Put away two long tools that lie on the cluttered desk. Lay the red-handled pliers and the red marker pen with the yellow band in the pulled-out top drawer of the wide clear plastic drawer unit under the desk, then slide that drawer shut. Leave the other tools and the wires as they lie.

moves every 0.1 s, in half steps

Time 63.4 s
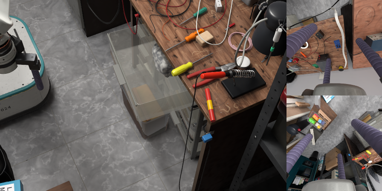C557 R414752414500600500456500590116e402682511 L452767655500600500456500590116e356681658

R498498502500500500460 L498498502
R513504510502506498460
R540516521506514497460
R565526532511522495465
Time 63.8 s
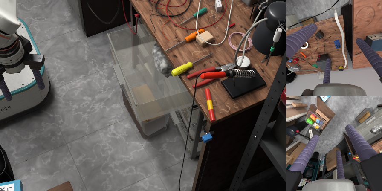C557 R421754417502600503463498593073e402682511 L452767655500600500456500590116e356681658

R582534538515528494500e521520494
R590536543515532492500e523522495
R592538543515532492500e519520494
R591536545517532492500e517518492
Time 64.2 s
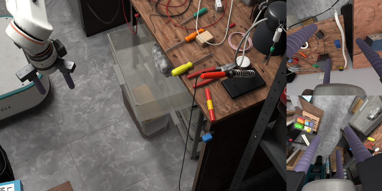C557 R441763425508599513486488598074e406686510 L452767655500600500456500590116e356682658

R590536543517532492500e519520490
R592536543515532490500e519522492
R594536543515532490500e519522494
R594534543515532490500e519524492
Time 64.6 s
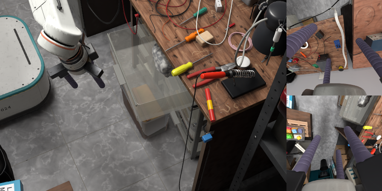C557 R462772435518596522509476597074e411690509 L452767655500600500456500590116e356681658

R594534541515532490500e521526492
R592536541515532492500e523528495 L496498500
R592534541515532492500e525530497
R594534541515532490500e527532497
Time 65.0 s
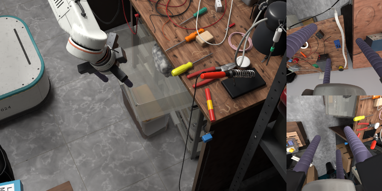C557 R484780444529592527530464588074e415696509 L452767655500600500456500590116e355681658

R594534541515532490500e526534499
R594534539515532490500e528536501
R594536539515532492500
R594536539513532491500
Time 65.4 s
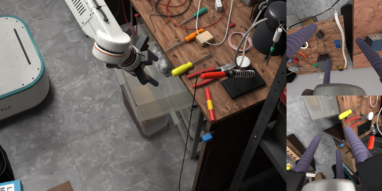C557 R505789452541587529548453574074e421703509 L452767655500600500456500590116e355681658

R594534539513532489500
R594532539515534490500e531546510
R592534537515534490500e533552512
R592534537513532489500e531554512
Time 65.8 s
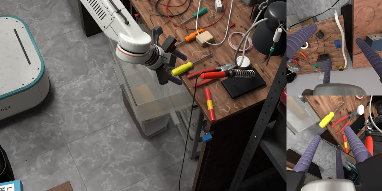C557 R526798461553580527561442554074e427712511 L452767655500600500456500590116e355681658

R592534537513532491500e531558512
R587530534513530491500e529560511
R579528531513528491500e525560509
R567526526511524491500e521558506
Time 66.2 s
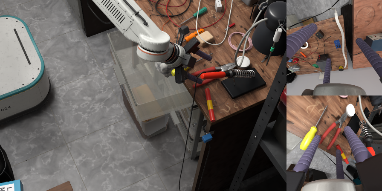C557 R545805468562575523568434533074e433724513 L452767655500600500456500590116e355681658

R556522521507520493500
R535514512505514494500
hold
R500496500
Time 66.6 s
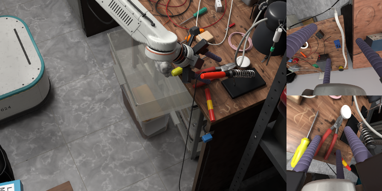C557 R552808470566573520568432526074e435730514 L452767655500600500456500590116e355681658

hold
hold
R506504503500502500500
R521514506502506498500
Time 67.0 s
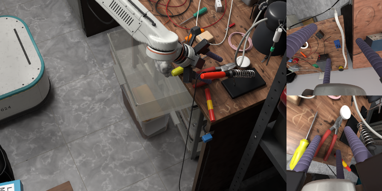C557 R554809470566573520568431525074e435731514 L452767655500600500456500590116e355681658

R529520509504508498500
R529522509504510496500
R523518511502508496500
R517514510502506498500 L496498502
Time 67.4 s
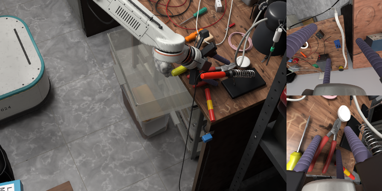C557 R560814472568571517569430518074e437740513 L452767655500600500456500590116e355681658

R509508507
R504508504500502498471
R502508504500500498500
hold
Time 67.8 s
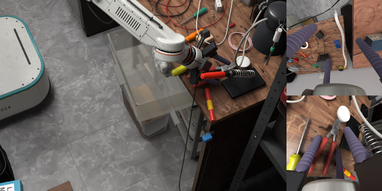C557 R560815472568571517569430517061e437743512 L452767655500600500456500590116e356681658

hold
R502504502 L498498500
hold
hold
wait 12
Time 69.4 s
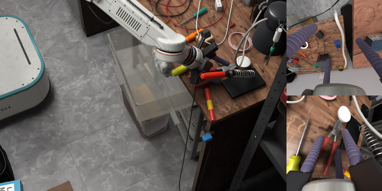C557 R561815472568571517569429517058e437743512 L452767655500600500456500590116e356681658

hold
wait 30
R498500502
R500488502
R496476502
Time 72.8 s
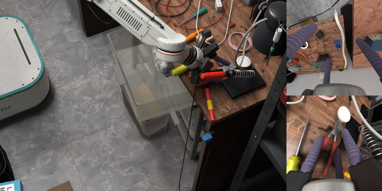C557 R561814473568571517569429517058e437743512 L452767655500600500456500590116e355681658

R480470500
R464472496e498458516
R458476497500498500500e496460514
R464484498e497472508
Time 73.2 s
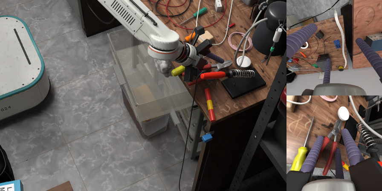C557 R555810472569570518568429518058e436732515 L452766655500600500456500590116e355681658

R480490500
hold
R496496500
hold
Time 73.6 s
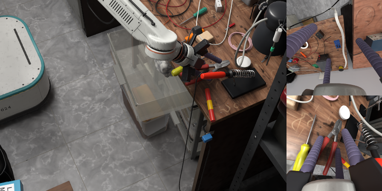C557 R554810471568571518569429518058e436730516 L452767655500600500456500590116e355681658

hold
hold
hold
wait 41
R470486499
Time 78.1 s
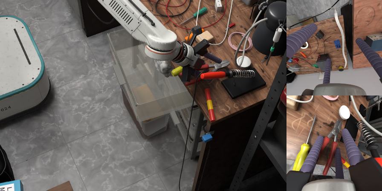C557 R553810471568571518569429518058e435730516 L452767655500600500456500590116e355681658

R442480495500498500500
R428478496
R424482497502498500500e481448506
R420488497502496500500e479452506
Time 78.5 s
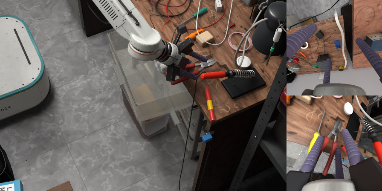C557 R539806470569570519568429518058e431715518 L452767655500600500456500590116e355681658

R418494499e478454501
R418494499500496500500e476456497
R420496499e478462497
R423502503500496502500e482470500
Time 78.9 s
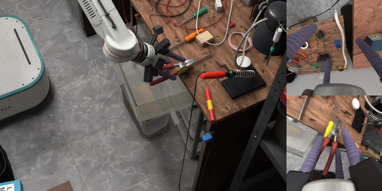C557 R522806470569570520567428520058e425704518 L452767655500600500456500590116e355681658

R425512507500496502500e484478498
R434530511500496502500e493492495
R446544512e503506494
R462558514500498504500
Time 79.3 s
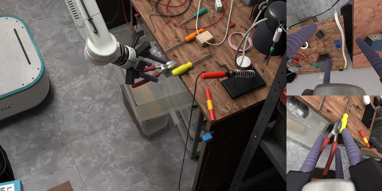C557 R508812472568571522567429521058e422701517 L452767655500600500456500590116e355681658

R474566517500498504500
R489568523498498502500
R503568530498496502500e528546501
R518570538e533554508
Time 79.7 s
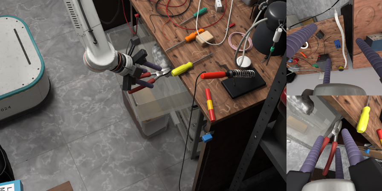C557 R506828476565572522568431524058e426708515 L452767655500600500456500590116e355681658

R529574546e533560508
R533574548498498500500e531562512
R532574550e531566514
R529572548500498500500e527566513
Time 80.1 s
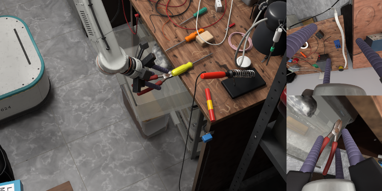C557 R514846487565573523568431525058e433721518 L452767655500600500456500590116e355681658

R521570543500498502500e525566513
R510566537e520560516
R504562535498500504500e516552518
R500564536497500508500e516554522
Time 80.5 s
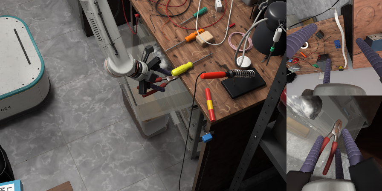C557 R517862495563574523569433526058e437733520 L452767655500600500456500590116e355681658

R500564538497502510500e514552532
R502564538495504509500e514554536
R504560539495502509500e512556536
R504556535497502508500e509556529
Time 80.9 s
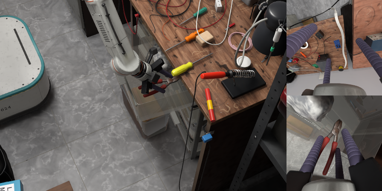C557 R518877504557579521575439527058e440745527 L452767655500600500456500590116e355681658

R503550529497502506500e507554525
R502542518497502506500
R501532512498502504512
R497516506
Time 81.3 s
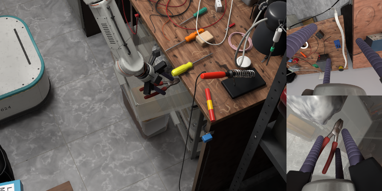C557 R520888508554582518577443527058e441754531 L452767655500600500456500590116e355680658

hold
hold
hold
hold
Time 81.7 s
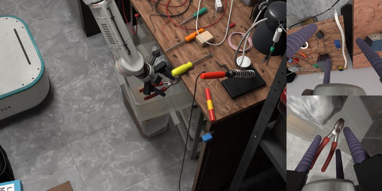C557 R520888508555582518577443526069e441754531 L452767655500600500456500590116e356681658

R493478493500502498500 L498498500
R490454481500508498471
R488434466498514496500
R485428458499520494500e496442500 L496496502
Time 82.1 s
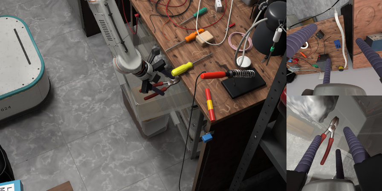C557 R518880504557581515578441522068e441745530 L452767655500600500456500590116e355681658

R481430452499522492500
R477432451499522492500
R477434451499522492500
R479436451501522492500
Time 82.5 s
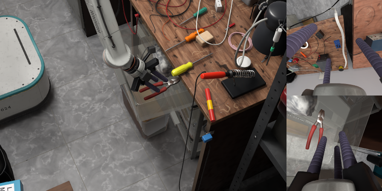C557 R514865493563577504577437509040e439732529 L452767655500600500456500590116e355681658

R489436452501524494500
R502436452499524494500
R511436453498524496500
R516436449498526496500
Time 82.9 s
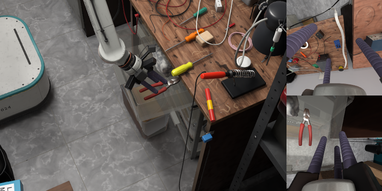C557 R514851482566575492574433495040e436722528 L452767655500600500456500590116e355681658

R523432440498530496500
R526428435496532496500
R524428434497532494500
R521430436497532494500
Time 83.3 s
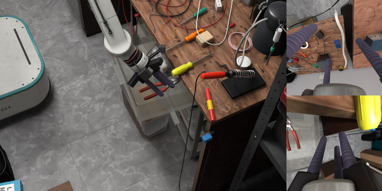C557 R518839470565572478570431481040e433715529 L452767655500600500456500590116e355681658

R521432438497532494500
R521434442495532493500
R522438452495528493500e507508531
R522444464495526491500e512516540
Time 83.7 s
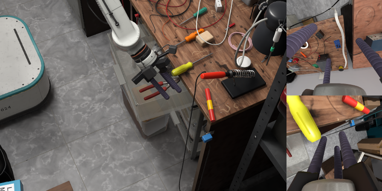C557 R524823455561568460559427466040e432713532 L452767655500600500456500590116e355681658

R525450475493526491500e513522544
R530454483493526491500e515530544
R535462492493526489500
R539470496491524489500
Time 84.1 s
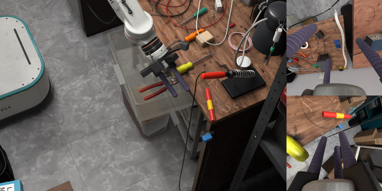C557 R531814451556562445546422459040e435717540 L452767655500600500456500590116e355681658

R542482499493522489500
R542492499493522491500
R540500499495520493500
R536502500495518493500
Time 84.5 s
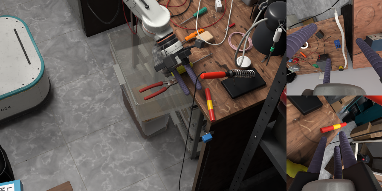C557 R541812451550556434534417456040e438727542 L452767655500600500456500590116e355681658

R518500498
R504498502
hold
hold
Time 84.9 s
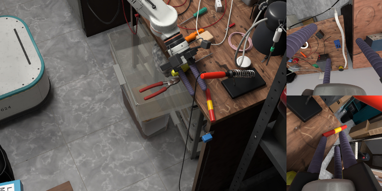C557 R544812450548554431531416455040e439731542 L452767655500600500456500590116e355681658

hold
R498498500
R508496501502502500500
R524494505502508500500
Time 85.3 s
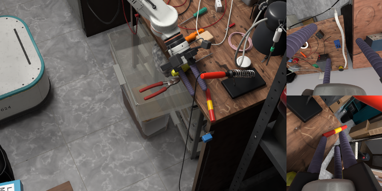C557 R545813451547555431531416455040e439732540 L452767655500600500456500590116e355681658

R532498500502510500500
R530512487504510502500
R518518480504510502500
R506516479502506500500
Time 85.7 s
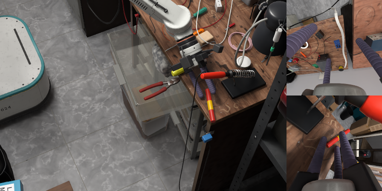C557 R551815448541557429528418450040e441742530 L452767655500600500456500590116e355681658

R498512486500504500500e498538468 L496498502
R497512488500502500475e497528475
hold
L500500498
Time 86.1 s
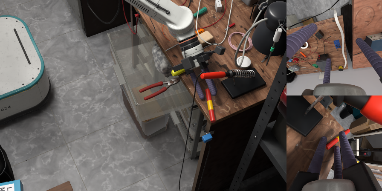C557 R552815448539557428528418450038e440745526 L452767655500600500456500590116e355682658

R497510492
hold
L496496502
R494504499
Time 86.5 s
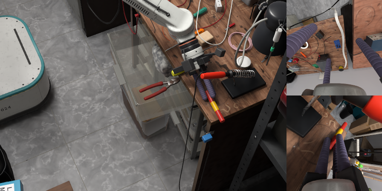C557 R552816446539557428527418450021e440745526 L452767655500600500456500590116e355682658

R494504499500500500505 L498498500
hold
hold
hold
hold
hold
hold
hold
R494504501
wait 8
L498498502
hold
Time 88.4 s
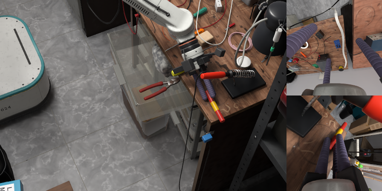C557 R552816446540557428527418450021e440745526 L452767655500600500456500590116e355682658

hold
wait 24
R483498508498496500500
R472492515496492498500
R466486518496492498500
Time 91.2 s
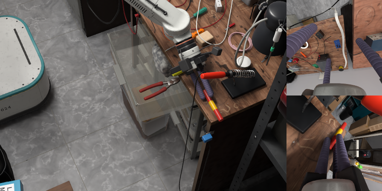C557 R549816447542555428528417452021e440739531 L452767655500600500456500590116e355682658

R463480520498490498500
R466480518500490498500
R479486510500494500500
hold
